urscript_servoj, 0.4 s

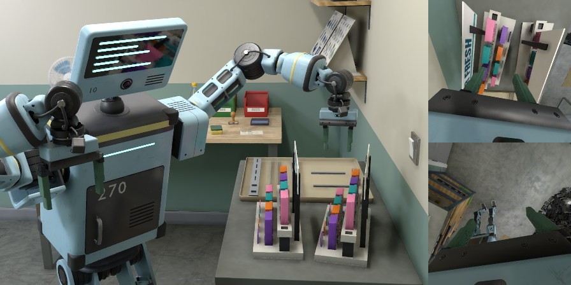R joints 134 56 -83 106 116 -115 57, 379 -300 411, 0 -1 -100, 0 -100 1, 110. L joints -2 134 -8 79 -41 76 107, 410 586 328, 1 -1 -100, -86 -52 -1, 60. Torso joints 491. Base. Camera 1380 -766 833, -73 63 -28, 66 75 -3
servoj([2.3312, 0.9815, -1.4537, 1.8505, 2.0302, -2.0040, 0.9867]) # right
rq_move(0) # right
servoj([-0.0341, 2.3383, -0.1400, 1.3705, -0.7175, 1.3300, 1.8639]) # left
rq_move(115) # left
set_torso([0.491])
set_base([0.000, 0.000, 0.0000])

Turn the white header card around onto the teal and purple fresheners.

servoj([2.3296, 0.9813, -1.4548, 1.8511, 2.0291, -2.0027, 0.9865]) # right
servoj([-0.0036, 2.3338, -0.1376, 1.4148, -0.7385, 1.3343, 1.8980]) # left
set_base([0.000, 0.000, -0.0001])
